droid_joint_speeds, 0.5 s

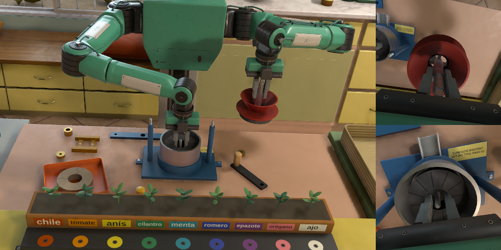R joints 90 18 -96 94 -91 83 -104, 571 -4 870, 0 0 -100, -1 100 0, 24. L joints 105 49 -85 105 104 -103 58, 552 244 1068, -1 0 -100, 0 100 0, 22. Torso joints 563. Base. Camera 1823 -74 1791, -83 6 -56, 3 100 6

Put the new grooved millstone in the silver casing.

[-0.01, 0.00, -0.01, 0.00, -0.01, -0.01, 0.00, 0.75, 0.00, 0.00, 0.00, 0.00, 0.00, 0.00, 0.00, 1.00, 0.000, 0.000, 0.000, 0.000]
